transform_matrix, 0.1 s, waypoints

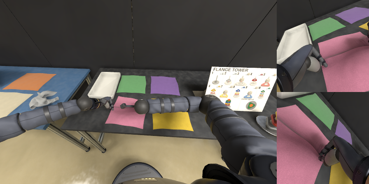R 480 -89 14, -3 -8 -100, 97 -25 -1, 0, tips 13 30 124, 18 41 122, 6 45 63, -10 43 56, -22 42 51. L 534 115 17, -9 -36 -93, -97 25 0, 0, tips 10 -51 116, 21 -27 114, 6 -45 63, -10 -42 57, -22 -42 51. Base. Head -8 46. Camera 128 -10 578, 69 -10 -72, -14 -99 0
right matrix: 0.244 0.969 -0.030 0.480 0.966 -0.246 -0.079 -0.089 -0.084 -0.009 -0.996 0.014; gripper: 0.000; thumb: 0.013 0.030 0.124; index: 0.018 0.041 0.122; middle: 0.006 0.045 0.063; ring: -0.010 0.043 0.056; little: -0.022 0.042 0.051
left matrix: -0.230 -0.969 -0.087 0.534 -0.899 0.246 -0.362 0.115 0.373 -0.005 -0.928 0.017; gripper: 0.000; thumb: 0.010 -0.051 0.116; index: 0.021 -0.027 0.114; middle: 0.006 -0.045 0.063; ring: -0.010 -0.042 0.057; little: -0.022 -0.042 0.051
base: 0.000 0.000 0.000
head: -0.141 0.802

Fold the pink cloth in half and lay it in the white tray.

right matrix: 0.241 0.970 -0.024 0.482 0.967 -0.242 -0.083 -0.092 -0.086 -0.003 -0.996 0.011; thumb: 0.020 0.069 0.105; index: 0.025 0.012 0.100
left matrix: -0.235 -0.967 -0.098 0.538 -0.897 0.254 -0.360 0.112 0.374 0.004 -0.928 0.025; thumb: 0.015 -0.037 0.121; index: 0.017 -0.053 0.122; middle: 0.006 -0.043 0.069; ring: -0.010 -0.041 0.062; little: -0.021 -0.040 0.055
base: 0.000 0.000 0.001
head: -0.129 0.801
